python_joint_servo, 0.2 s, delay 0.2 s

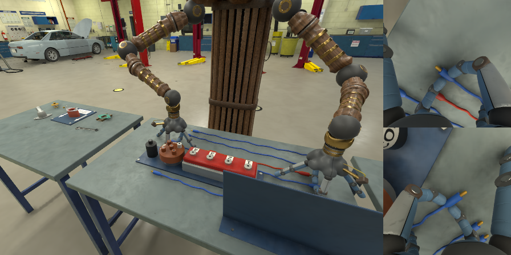R joints 52 69 -128 111 53 -66 -94, 492 -199 1, 0 0 -100, -98 21 0, 14, tips 0 -16 163, 140 0 163, 0 17 163, -144 0 160. L joints 83 51 -103 94 50 -82 -162, 563 479 9, 0 0 -100, 100 0 0, 13, tips 0 17 162, 146 0 158, 0 -16 162, -146 0 158. Torso joints 533. Base. Camera 1211 215 592, -79 -34 -51, -39 92 -2
right.servo_j([0.912, 1.199, -2.232, 1.936, 0.929, -1.158, -1.640])
right.gripper.move(0.014)
right.move_thumb(0.000, -0.016, 0.163)
right.move_index(0.140, 0.000, 0.163)
right.move_middle(0.000, 0.017, 0.163)
right.move_ring(-0.144, 0.000, 0.160)
left.servo_j([1.444, 0.893, -1.792, 1.639, 0.869, -1.438, -2.820])
left.gripper.move(0.013)
left.move_thumb(0.000, 0.017, 0.162)
left.move_index(0.146, 0.000, 0.158)
left.move_middle(0.000, -0.016, 0.162)
left.move_ring(-0.146, 0.000, 0.158)
torso.move(0.533)
base.move(0.000, 0.000, 0.000)

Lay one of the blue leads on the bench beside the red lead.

right.servo_j([0.913, 1.200, -2.231, 1.936, 0.931, -1.158, -1.641])
right.gripper.move(0.025)
right.move_thumb(0.000, -0.024, 0.163)
right.move_index(0.146, 0.000, 0.157)
right.move_middle(0.000, 0.023, 0.163)
right.move_ring(-0.147, 0.000, 0.156)
left.servo_j([1.443, 0.893, -1.792, 1.640, 0.869, -1.439, -2.819])
left.gripper.move(0.025)
left.move_thumb(0.000, 0.023, 0.162)
left.move_middle(0.000, -0.023, 0.162)
